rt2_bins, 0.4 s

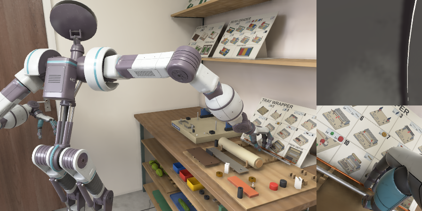R 218 -1027 868, 20 -26 -95, 56 -76 32, 18, tips 21 39 153, 30 77 155, 6 77 154. L 154 340 844, -36 -28 -89, -25 95 -19, 93, tips 21 -1 153, 30 -115 154, 6 -115 154. Base. Camera -1045 -810 1397, 93 27 -24, 28 -96 -2

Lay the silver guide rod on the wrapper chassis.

0 128 128 118 128 128 128 217 128 128 128 128 128 128 128 128 128 128 128 128 128 128 128 56 128 128 128 128 128 128 128 128 128 128 128 128
